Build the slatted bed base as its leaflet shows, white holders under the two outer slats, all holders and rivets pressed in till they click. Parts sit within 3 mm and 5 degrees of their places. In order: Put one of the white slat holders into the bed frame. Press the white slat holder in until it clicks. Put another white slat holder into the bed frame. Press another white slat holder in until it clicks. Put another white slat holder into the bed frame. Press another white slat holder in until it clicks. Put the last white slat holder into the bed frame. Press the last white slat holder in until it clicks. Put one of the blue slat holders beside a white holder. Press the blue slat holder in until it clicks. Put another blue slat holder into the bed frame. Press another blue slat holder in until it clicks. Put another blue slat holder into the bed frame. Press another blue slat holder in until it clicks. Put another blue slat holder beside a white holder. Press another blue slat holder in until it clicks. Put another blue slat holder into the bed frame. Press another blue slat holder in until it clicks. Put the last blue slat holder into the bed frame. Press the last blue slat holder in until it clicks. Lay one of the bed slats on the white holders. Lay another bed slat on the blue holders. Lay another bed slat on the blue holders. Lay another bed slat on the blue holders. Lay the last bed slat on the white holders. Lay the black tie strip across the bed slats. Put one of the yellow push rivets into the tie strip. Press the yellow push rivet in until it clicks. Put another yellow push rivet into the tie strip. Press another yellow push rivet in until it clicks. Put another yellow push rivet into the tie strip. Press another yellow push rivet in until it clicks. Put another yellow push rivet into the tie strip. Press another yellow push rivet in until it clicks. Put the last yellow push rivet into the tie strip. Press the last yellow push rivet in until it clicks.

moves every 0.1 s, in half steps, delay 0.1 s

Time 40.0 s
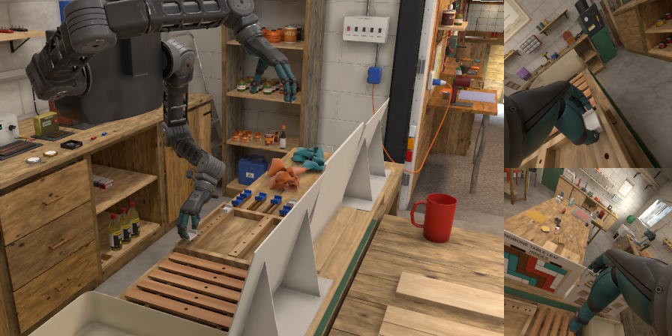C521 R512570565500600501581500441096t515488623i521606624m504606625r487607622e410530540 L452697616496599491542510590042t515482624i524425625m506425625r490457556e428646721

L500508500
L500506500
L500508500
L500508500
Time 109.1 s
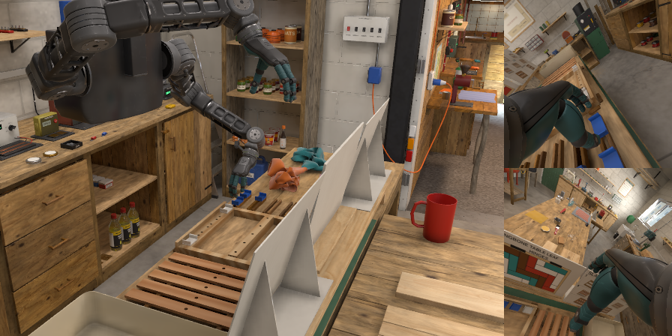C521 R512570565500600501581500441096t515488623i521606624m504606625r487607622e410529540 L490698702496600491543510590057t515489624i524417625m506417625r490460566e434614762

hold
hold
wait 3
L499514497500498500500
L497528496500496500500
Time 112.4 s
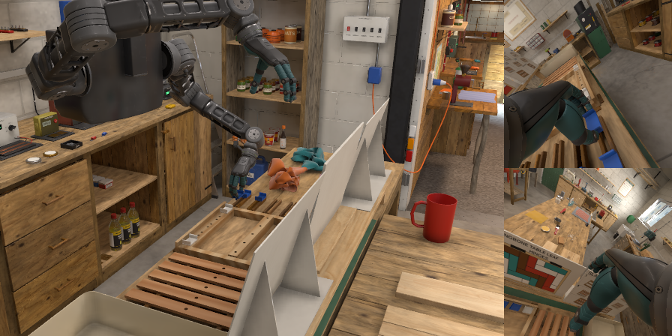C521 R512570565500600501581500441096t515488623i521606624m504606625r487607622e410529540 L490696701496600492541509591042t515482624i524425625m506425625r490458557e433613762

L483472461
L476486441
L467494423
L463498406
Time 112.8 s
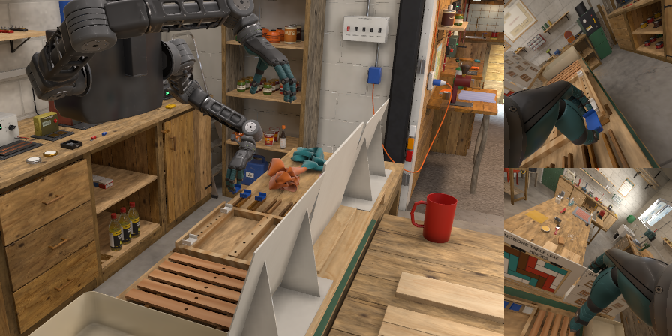C521 R512570565500600501581500441096t515488623i521606624m504606625r487607622e410529540 L486689693496600492541509591042t515482624i524425625m506425625r490457556e432612763

L458500402
L460500403
L464500416
L472506430
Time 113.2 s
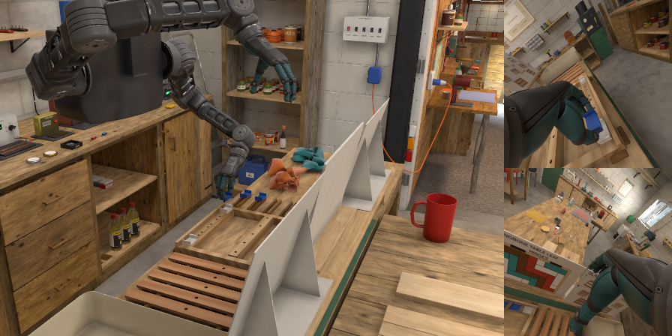C521 R512570565500600501581500441096t515488623i521606624m504606625r487607622e410529540 L478689674496600492541509591042t515482624i524425625m506425625r490457556e434617760

L478516449
L485530464
L492534482
L495532493
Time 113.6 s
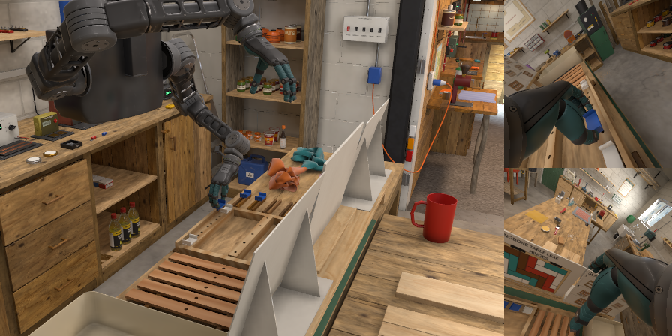C521 R512570565500600501581500441096t515488623i521606624m504606625r487607622e410529540 L473692662496600492541509591042t515482624i524425625m506425625r490457556e436623755

L498522499
hold
hold
hold
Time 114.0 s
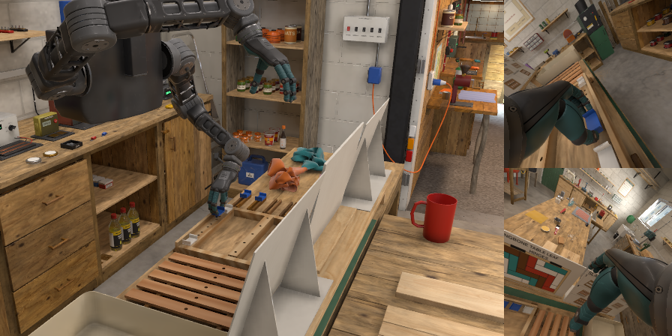C521 R512570565500600501581500441096t515488623i521606624m504606625r487607622e410529540 L473697661496600492541509591042t515482624i524425625m506425625r490457556e436625754

L500500500
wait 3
L500502500
L498502499498498499500
L498504499
L498506499
L501508498
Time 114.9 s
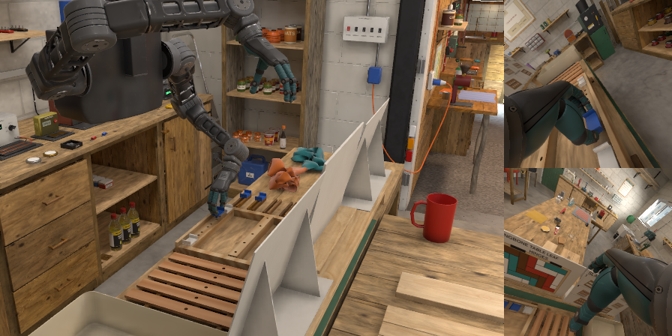C521 R512570565500600501581500441096t515488623i521606624m504606625r487607622e410529540 L473697661496600491540510591042t515482624i524425625m506425625r490457556e435625754

L500508500
L500510500
L500510500
hold
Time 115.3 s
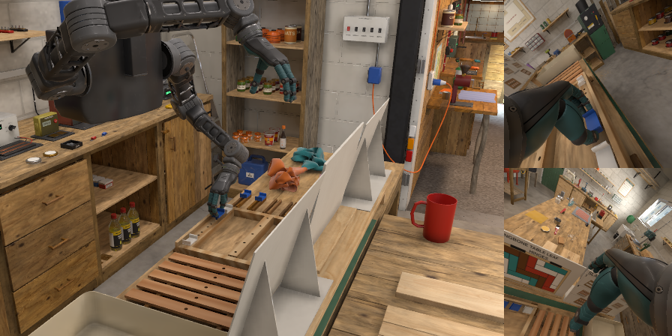C521 R512570565500600501581500441096t515488623i521606624m504606625r487607622e410529540 L473699661497600491540510591042t515482624i524425625m506425625r490457556e435625753

hold
hold
L500504500t500489498i500505499m500505499
L500506500t499500500i500501500m500501500
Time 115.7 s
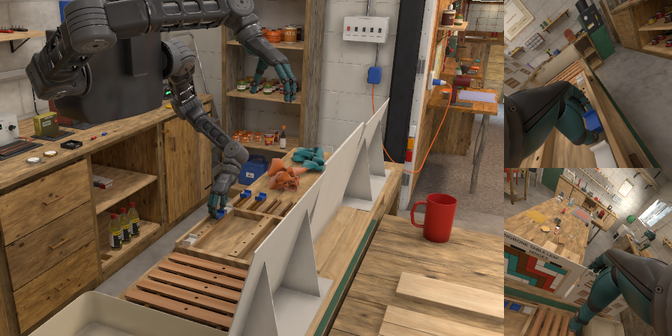C521 R512570565500600501581500441096t515488623i521606624m504606625r487607622e410529540 L473700661497600491540510591042t515482624i524425625m506425625r490457556e435626753

L500506500t500502500i500498500m500498500
Lt501503500i500496500m500497500
L501492503t501502500i500497500m500497500
L500482500
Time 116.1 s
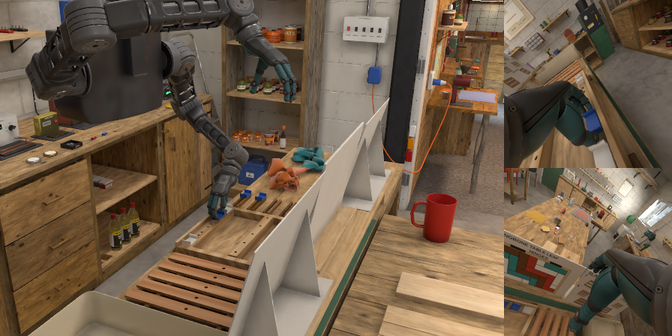C521 R512570565500600501581500441096t515488623i521606624m504606625r487607622e410529540 L473701661496600491540510591047t514485624i524423625m506423625r490457556e435626752

L498474495r500501504
L494474485r500501505
L489484471r500501505
L483498461r500501505
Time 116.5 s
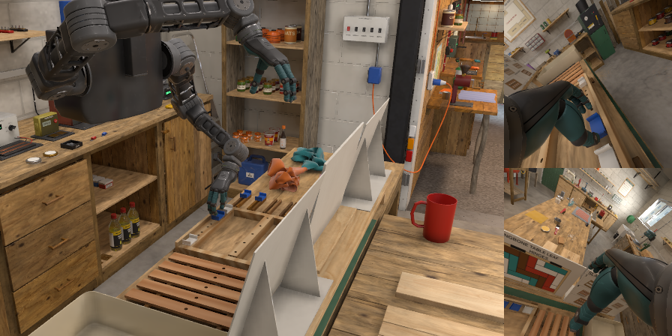C521 R512570565500600501581500441096t515488623i521606624m504606625r487607622e410529540 L472696660497600491540510591050t515486624i524422625m506421625r490458559e435625753

L488512468r500501505
L493520487t500499500r500501504e493516484
L498526499
L500526500
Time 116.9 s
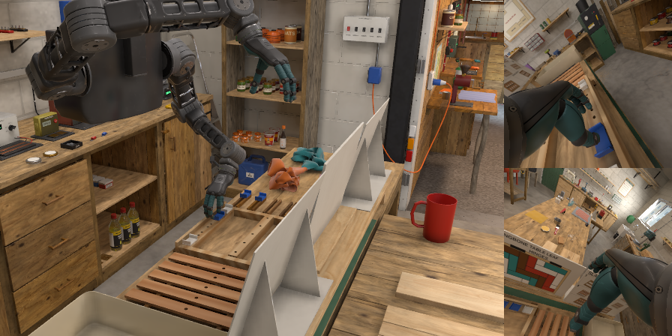C521 R512570565500600501581500441096t515488623i521606624m504606625r487607622e410530540 L470698654497600491540510591050t515486624i524422625m506421625r490460565e435628750

L502524501
L501522503
L497524501
L496524500t497501500
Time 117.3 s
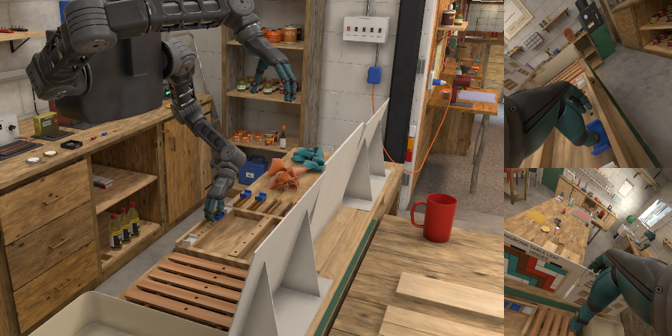C521 R513570565500600501581500441096t515488623i521606624m504606625r487607622e410529540 L471701654497600491540509591048t517484624i524422625m506421625r490460566e435630749

L495524502t496502501
Lt496502501
hold
Lt495503501
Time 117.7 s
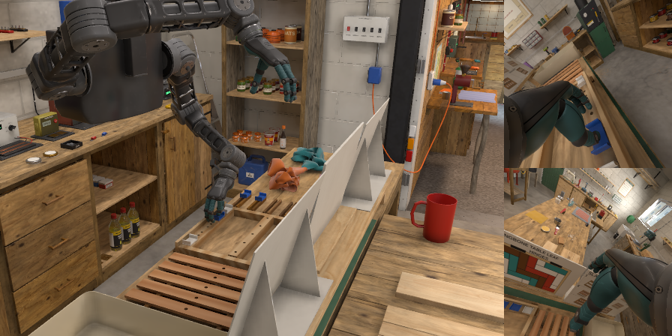C521 R513570565500600501581500441096t515488623i521606624m504606625r487607622e410530540 L471701654497600493540508591048t517484624i524422625m506421625r490460566e435630749

L495522502
L495512502t494504501
L496502500
L497488501t495504501
L502474501
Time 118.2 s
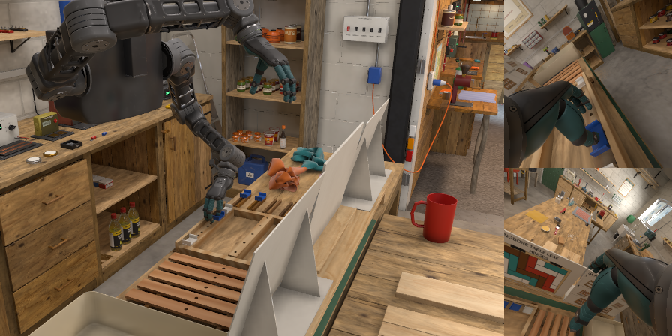C521 R512570565500600501581500441096t515488623i521606624m504606625r487607622e410530540 L470701654497600493540508591049t514486624i524422625m506421625r490460566e435630749

L503462504t501500500
L504462509t503501500i500496500m500496500
L509470521
L516480536t502501500e496478520
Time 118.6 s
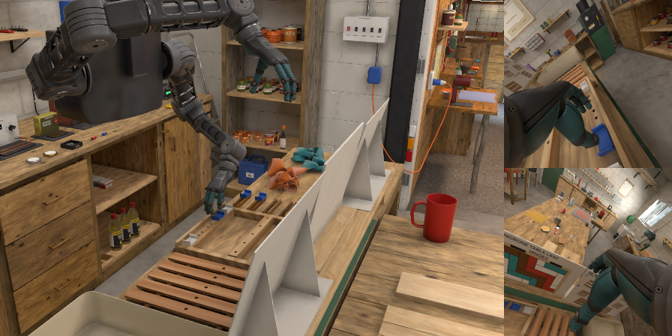C521 R512570565500600501581500441096t515488623i521606624m504606625r487607622e410530540 L471694656497600491540510591054t513488625i524420625m506419625r490460566e436627752

L524490559
L531496576
L540500593
L543502599
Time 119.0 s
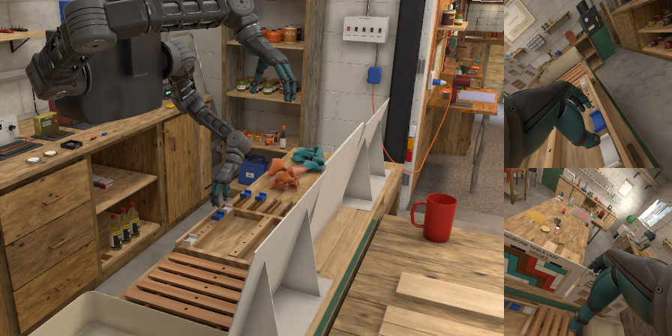C521 R512570565500600501581500441096t515488623i521606624m504606625r487607622e410530540 L476691669497600491540510591056t515488625i524418625m506417625r490460566e435621757

L544502602502500501500e490468522
L543500604
L544500602
L543500604
